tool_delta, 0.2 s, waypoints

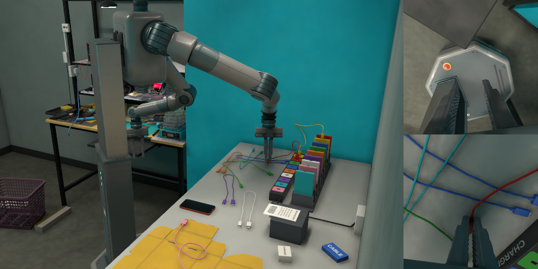R 324 757 1680, -1 97 -24, 100 0 -3, 7. L -369 869 1996, 6 97 -23, 97 0 26, 40. Base. Camera 1605, 0 35 94, 100 0 0

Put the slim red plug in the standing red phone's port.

R451461508503504513493 L500500500500500500500 B500500500
